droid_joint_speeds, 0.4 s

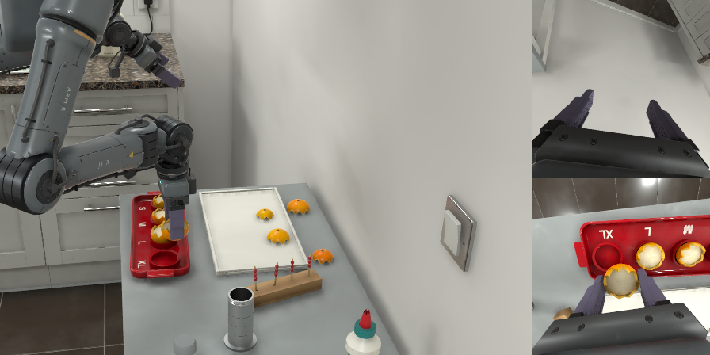R joints -32 19 -29 124 17 -87 28, 198 -159 81, 0 0 -100, 19 98 0, 57. L joints -37 9 8 138 2 -55 -7, 375 342 248, 73 18 -66, 2 96 28, 94. Torso joints 667. Base. Camera -244 -1402 854, 42 79 -45, 89 -46 3

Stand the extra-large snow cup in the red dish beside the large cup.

[-0.26, 0.02, 0.12, 0.00, -0.03, 0.23, -0.15, 0.41, 0.00, 0.00, 0.00, 0.00, 0.01, 0.00, -0.01, 0.00, 0.000, 0.000, 0.000, 0.000]
